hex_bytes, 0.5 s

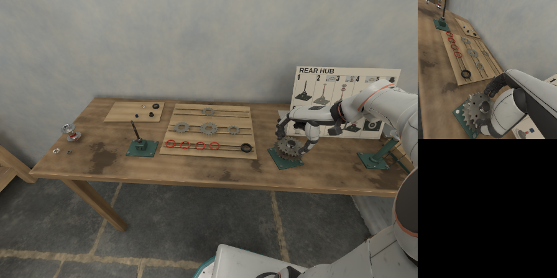R 318 511 469, -1 100 0, -55 -1 83, 74, tips 21 20 176, 34 113 178, 9 117 178, -15 61 80, -31 60 72. Base. Camera 604, 0 72 69, 100 0 0

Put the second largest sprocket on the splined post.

80280789D80080080090F800800800800800800800800800800800800800800800800800800
